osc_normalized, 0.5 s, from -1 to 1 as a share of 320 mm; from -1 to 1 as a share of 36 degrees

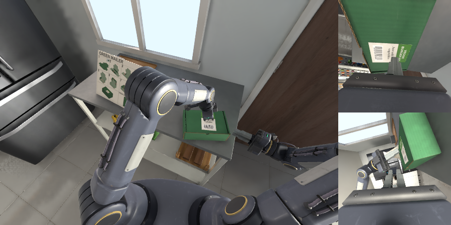R 408 -257 140, 46 88 -9, -17 -1 -98, 10. L 509 -145 108, 20 -32 -92, 98 9 18, 0. Base. Head 8 52. Camera 46 8 704, 61 9 -79, 14 -99 0

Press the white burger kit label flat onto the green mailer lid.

[0.003, -0.002, -0.001, 0.000, 0.000, 0.000, 0.82, -0.017, -0.001, -0.048, 0.000, 0.000, 0.000, 1.00, 0.000, 0.000, 0.000, 0.000, 0.000]
